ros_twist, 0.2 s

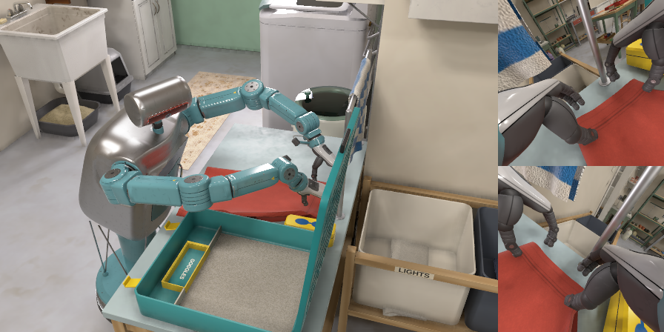R 761 -10 845, -5 29 -96, 99 17 0, 54, tips 15 12 124, 21 82 125, 4 81 125. L 764 114 845, -5 -29 -96, -98 18 0, 55, tips 15 -12 124, 21 -81 125, 4 -81 125. Base. Camera 984 -1263 1893, -28 77 -57, 95 32 -4

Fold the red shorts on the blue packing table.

right_twist: {linear: {x: -0.005, y: 0.000, z: -0.036}, angular: {x: 0.00, y: 0.00, z: 0.00}}
right_gripper: {position: 0.054}
right_thumb: {thumb_x: 0.000, thumb_y: 0.000, thumb_z: 0.000}
right_index: {index_x: 0.000, index_y: 0.000, index_z: 0.000}
right_middle: {middle_x: 0.000, middle_y: 0.000, middle_z: 0.000}
left_twist: {linear: {x: -0.004, y: -0.001, z: -0.036}, angular: {x: 0.00, y: 0.00, z: 0.00}}
left_gripper: {position: 0.055}
left_thumb: {thumb_x: 0.000, thumb_y: 0.000, thumb_z: 0.000}
left_index: {index_x: 0.000, index_y: 0.000, index_z: 0.000}
left_middle: {middle_x: 0.000, middle_y: 0.000, middle_z: 0.000}
cmd_vel: {linear: {x: 0.000, y: 0.000}, angular: {z: 0.00}}
